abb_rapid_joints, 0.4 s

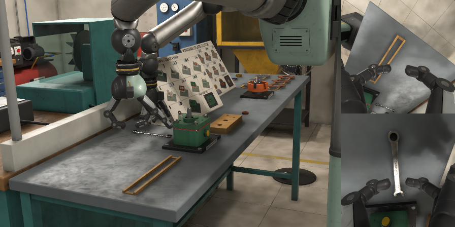R joints 91 8 -127 66 -57 14 -117, 616 -102 43, 1 -2 -100, -2 -100 2, 26, tips 0 -23 129, 23 99 132, 0 21 130, -23 102 129. L joints 121 70 -130 123 -76 2 -12, 415 377 179, 1 1 -100, 87 49 1, 24, tips 0 22 129, 23 -102 129, 0 -20 130, -23 -101 131. Torso joints 839. Base. Camera -187 1353 511, 43 -87 -25, -90 -43 -4
T_ROB_R: MoveAbsJ [91.4,8.2,-126.6,65.8,-57.2,14.3,-117.5], vmax, fine, tool0;
T_ROB_R: g_MoveTo 25.8;
T_ROB_R: Set_thumb [0.0,-22.7,129.1];
T_ROB_R: Set_index [23.0,99.2,132.2];
T_ROB_R: Set_middle [0.0,20.8,130.5];
T_ROB_R: Set_ring [-23.0,101.8,129.4];
T_ROB_L: MoveAbsJ [121.1,70.3,-130.0,122.5,-75.7,2.2,-11.7], vmax, fine, tool0;
T_ROB_L: g_MoveTo 23.9;
T_ROB_L: Set_thumb [0.0,21.7,128.8];
T_ROB_L: Set_index [23.0,-102.4,129.3];
T_ROB_L: Set_middle [0.0,-19.9,130.1];
T_ROB_L: Set_ring [-23.0,-100.7,130.9];
Set_torso [838.6];
Set_base [0.0,0.0,0.0];

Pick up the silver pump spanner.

T_ROB_R: MoveAbsJ [86.1,6.3,-126.5,59.7,-55.9,13.0,-120.0], vmax, fine, tool0;
T_ROB_R: g_MoveTo 25.7;
T_ROB_R: Set_thumb [0.0,-22.6,129.2];
T_ROB_R: Set_index [23.0,103.6,127.8];
T_ROB_R: Set_middle [0.0,21.4,130.4];
T_ROB_R: Set_ring [-23.0,102.1,129.2];
T_ROB_L: MoveAbsJ [121.1,70.3,-130.0,122.6,-75.7,2.1,-11.6], vmax, fine, tool0;
T_ROB_L: g_MoveTo 24.1;
T_ROB_L: Set_thumb [0.0,21.6,128.9];
T_ROB_L: Set_index [23.0,-101.7,130.0];
T_ROB_L: Set_middle [0.0,-20.0,130.1];
T_ROB_L: Set_ring [-23.0,-103.6,128.0];
Set_base [-0.1,0.0,0.0];
